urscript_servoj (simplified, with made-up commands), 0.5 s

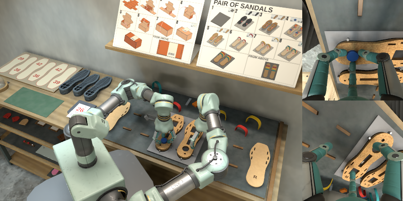R joints 100 9 -85 70 -125 122 73, 560 -11 85, 1 1 -100, -60 80 0, 110, tips 0 -63 147, 55 31 147, -55 32 146. L joints 89 30 -72 116 -133 135 100, 421 111 54, 1 0 -100, 44 90 0, 34, tips 0 25 146, 21 -12 146, -22 -12 146. Torso joints 181. Base. Camera -70 -637 1076, 37 66 -65, 86 -51 -2
right: servoj([1.7522, 0.1516, -1.4867, 1.2209, -2.1825, 2.1328, 1.2747])
right: rq_move(57)
right: set_thumb([0.000, -0.063, 0.147])
right: set_index([0.055, 0.031, 0.147])
right: set_middle([-0.055, 0.032, 0.146])
left: servoj([1.5584, 0.5239, -1.2550, 2.0246, -2.3268, 2.3492, 1.7527])
left: rq_move(194)
left: set_thumb([0.000, 0.025, 0.146])
left: set_index([0.021, -0.012, 0.146])
left: set_middle([-0.022, -0.012, 0.146])
set_torso([0.181])
set_base([0.000, 0.000, 0.0000])

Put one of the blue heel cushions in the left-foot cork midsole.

right: servoj([1.7525, 0.1520, -1.4865, 1.2220, -2.1825, 2.1331, 1.2754])
right: set_thumb([0.000, -0.064, 0.147])
right: set_index([0.055, 0.032, 0.147])
right: set_middle([-0.054, 0.032, 0.146])
left: servoj([1.5897, 0.5202, -1.2503, 2.0109, -2.3056, 2.3668, 1.7408])
left: rq_move(190)
left: set_thumb([0.000, 0.026, 0.147])
left: set_index([0.023, -0.013, 0.147])
left: set_middle([-0.023, -0.014, 0.147])
set_base([0.000, 0.000, -0.0001])
